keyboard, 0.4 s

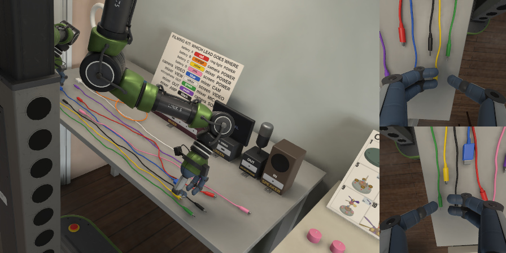R 120 692 785, -1 100 0, 67 0 74, 16, tips 0 -17 130, 12 16 131, -12 16 130. L -453 687 1312, 0 100 1, -68 0 -74, 15, tips 0 16 129, 12 -16 131, -12 -16 131. Base. Camera 742, 9 50 86, 98 -18 0

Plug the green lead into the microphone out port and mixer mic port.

R> a1 r1 L> a1 x1 B -10 -44 0.0
